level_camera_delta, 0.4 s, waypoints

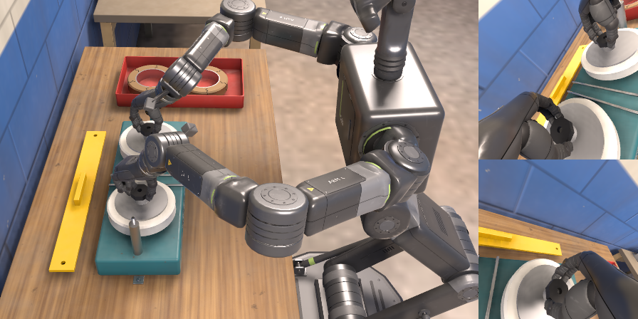R -205 910 1092, -1 100 -1, -86 0 52, 31, tips 18 25 124, 24 70 125, 5 73 124, -10 43 55, -22 41 51. L -198 911 867, 0 100 0, 85 0 -52, 33, tips 18 -23 124, 23 -72 125, 6 -70 125, -10 -43 56, -22 -42 51. Base. Camera 1851, 2 68 73, 100 -4 0

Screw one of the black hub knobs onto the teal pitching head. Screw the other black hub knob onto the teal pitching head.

R502499501501535499485t505533488i498481494m500482493r500500500l501500501 L500499501500535500485t494463485i499516496m500516494r500500500l500500500 B500500500
